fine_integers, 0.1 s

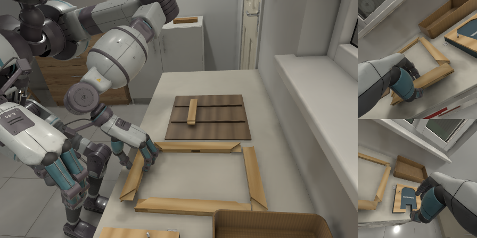R 586 -465 225, 0 0 -100, 97 -25 0, 54, tips 21 21 153, 30 95 155, 6 96 155. L 587 -222 39, 2 1 -100, -99 -17 -2, 31, tips 22 -33 153, 30 -83 154, 5 -84 154. Camera 902 -680 548, -28 78 -55, 96 28 -9
58611,-46525,22494,24845,19202,-57,5443,2138,2050,15344,2969,9501,15490,593,9567,15451,58740,-22152,3935,-23834,20137,-49,3077,2158,-3257,15261,3016,-8339,15427,548,-8409,15402

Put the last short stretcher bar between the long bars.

58616,-46512,22466,24845,19212,-49,5432,2161,1991,15344,2974,9437,15487,590,9579,15454,58722,-22164,2793,-23907,20106,-95,1627,2326,-4855,14836,2988,-7236,15133,570,-7816,15220
